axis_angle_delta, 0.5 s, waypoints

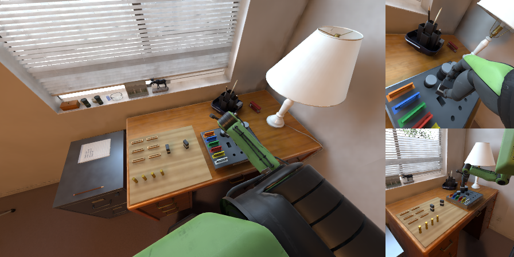R 446 -442 181, 8 0 -100, 30 -95 3, 15, tips 15 32 124, 24 62 125, 6 62 125, -10 42 56. Base. Head -28 52. Camera 117 -36 812, 54 -29 -79, -47 -88 0

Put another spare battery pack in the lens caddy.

position: -4.4 -11.1 -5.6; rotation: -0.06 -0.07 -1.00 26.8; gripper: 0.1; thumb: 0.1 1.3 -0.4; index: -0.1 -0.7 -0.2; middle: 0.1 -0.6 -0.3; ring: 0.0 -0.1 0.0
base: 0.0 0.0 0.0
head: 0.1 0.0
